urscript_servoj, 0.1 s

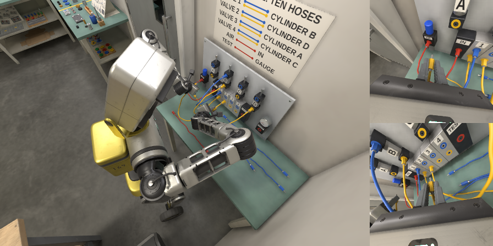R joints 101 1 -125 110 16 -58 -24, 441 123 186, 70 50 -51, 18 -82 -55, 15. L joints 113 57 -141 135 32 -90 -70, 416 337 195, 59 52 -62, 46 -85 -27, 15. Torso joints 466. Base. Camera 110 -379 986, 16 51 -84, 93 -37 -5
servoj([1.7596, 0.0090, -2.1825, 1.9267, 0.2744, -1.0156, -0.4168]) # right
rq_move(221) # right
servoj([1.9767, 0.9912, -2.4545, 2.3577, 0.5605, -1.5693, -1.2194]) # left
rq_move(221) # left
set_torso([0.466])
set_base([0.000, 0.000, 0.0000])

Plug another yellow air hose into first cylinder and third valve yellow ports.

servoj([1.6687, 0.0067, -2.2214, 1.7349, 0.1769, -0.8538, -0.4187]) # right
rq_move(255) # right
servoj([1.9627, 1.0678, -2.3483, 2.3313, 0.5190, -1.4933, -1.4383]) # left
rq_move(255) # left
set_torso([0.465])
